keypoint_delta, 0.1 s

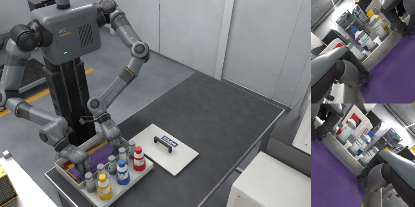R -290 990 775, 25 94 -23, 82 -33 -46, 0, tips 17 37 124, 24 47 124, 6 46 124, -14 42 56. L -184 992 898, 24 94 -23, -54 33 78, 0, tips 16 -37 124, 24 -48 124, 6 -45 124, -14 -43 56. Base. Camera 1039, 0 63 78, 100 0 0

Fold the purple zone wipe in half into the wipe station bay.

R502505498t504528488i499487494m500489493r500500501 L503505498t504472488i499513494m500510494r500501500 B500500500
